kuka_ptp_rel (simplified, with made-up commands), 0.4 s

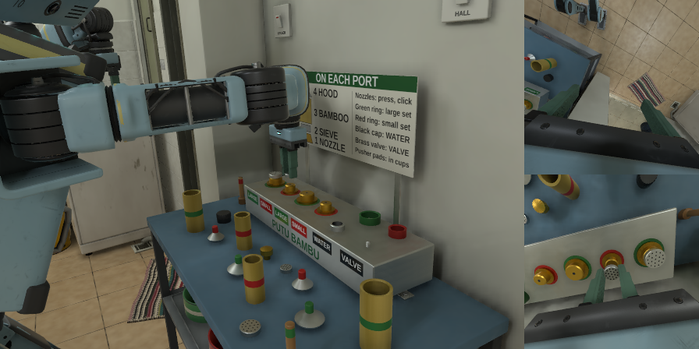R joints 115 22 -97 65 -87 85 -122, 622 -163 141, 0 -1 -100, 24 97 -1, 25. L joints 141 66 -85 124 -65 107 -117, 362 300 347, 0 1 -100, 0 100 1, 110. Torso joints 424. Base. Camera -90 -898 463, 61 73 -30, 75 -66 -7

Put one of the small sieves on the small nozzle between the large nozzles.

R: PTP_REL {A1 -1.27, A2 -0.14, A3 -0.31, A4 -0.31, A5 -0.72, A6 -1.20, A7 -0.08}
R: GRIP(0.1)
